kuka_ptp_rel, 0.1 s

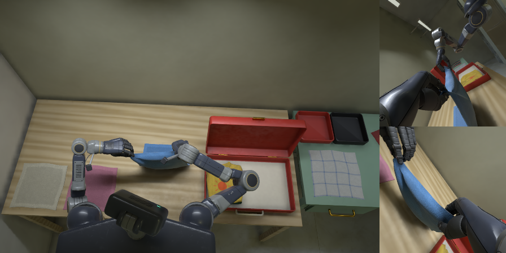R joints 47 80 -63 119 71 -98 43, 415 -136 1070, -11 -4 -99, 93 35 -12, 0, tips 15 44 122, 20 59 125, 4 55 124, -12 52 122, -27 54 109. L joints 44 40 -37 100 100 -93 -50, 424 97 1070, 4 -59 -81, -6 80 -59, 0, tips 20 -47 122, 22 -60 127, 4 -49 123, -12 -49 122, -28 -51 110. Torso joints 589. Base. Camera -142 -152 2450, 46 -3 -89, -1 -100 3

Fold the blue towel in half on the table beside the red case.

R: PTP_REL {A1 0.29, A2 -0.85, A3 -1.03, A4 1.63, A5 -0.33, A6 -0.59, A7 1.19}
L: PTP_REL {A1 1.21, A2 -2.27, A3 -0.45, A4 1.23, A5 -0.56, A6 -1.24, A7 -0.73}
